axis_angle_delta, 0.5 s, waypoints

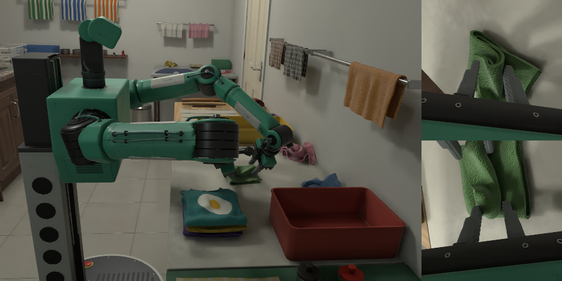R 535 9 44, 33 60 -73, 13 -79 -60, 32. L 627 39 46, -26 54 -80, 13 -80 -58, 36. Base. Camera 315 -1192 610, 11 93 -34, 99 -10 3

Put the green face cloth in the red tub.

right position: 0.7 -4.2 0.7; rotation: -0.99 -0.17 -0.02 10.8
left position: 0.7 -5.8 0.7; rotation: -0.98 -0.21 -0.04 10.7
base: 0.0 0.0 0.0
